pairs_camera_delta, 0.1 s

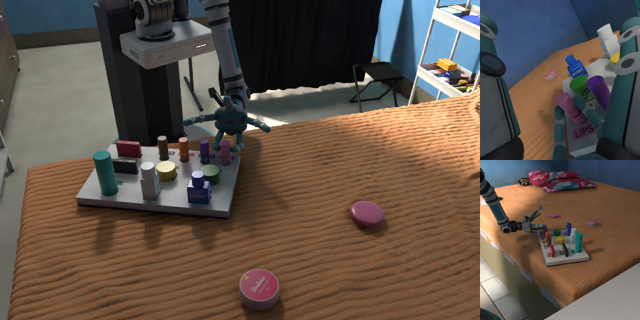R -39 -54 1166, -12 61 -78, -2 78 62, 105, tips 0 -119 127, 112 -36 129, 19 25 146, -19 25 146, -112 -36 129. Base. Camera 1398, 1 -81 -59

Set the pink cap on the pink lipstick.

position x=+0 y=+0 z=+0 grip=-1 thumb thumb_x=+0 thumb_y=-1 thumb_z=-1 index index_x=+0 index_y=+0 index_z=+0 middle middle_x=+2 middle_y=+4 middle_z=+0 ring ring_x=-2 ring_y=+4 ring_z=+0 little little_x=+0 little_y=+0 little_z=+0 | base forward=+0 left=+0 turn_left=+0.0
